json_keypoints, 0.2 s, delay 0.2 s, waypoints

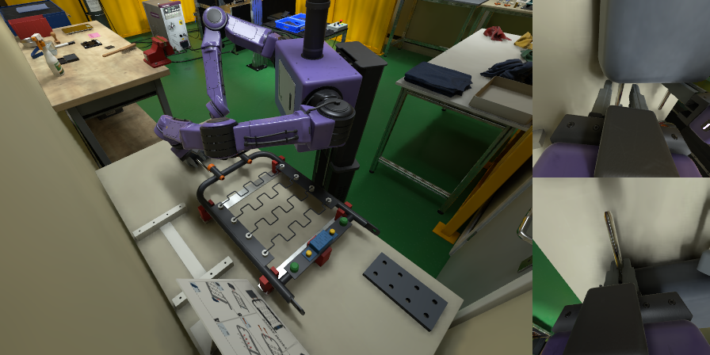R 367 -127 32, 2 -2 -100, 87 49 0, 10. L 480 -53 53, -29 -18 -94, -82 -46 34, 34. Base. Camera 345 754 750, -13 -68 -73, -98 20 -2
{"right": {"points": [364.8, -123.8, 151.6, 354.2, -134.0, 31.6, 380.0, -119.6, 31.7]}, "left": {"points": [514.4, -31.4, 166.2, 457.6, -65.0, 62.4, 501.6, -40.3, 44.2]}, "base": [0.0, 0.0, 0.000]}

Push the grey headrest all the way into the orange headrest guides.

{"right": {"points": [365.4, -123.9, 151.5, 358.9, -131.8, 31.5, 376.6, -121.9, 31.6]}, "left": {"points": [512.1, -39.1, 149.0, 456.6, -74.8, 45.3, 500.6, -50.1, 27.1]}, "base": [-0.1, 0.0, 0.001]}
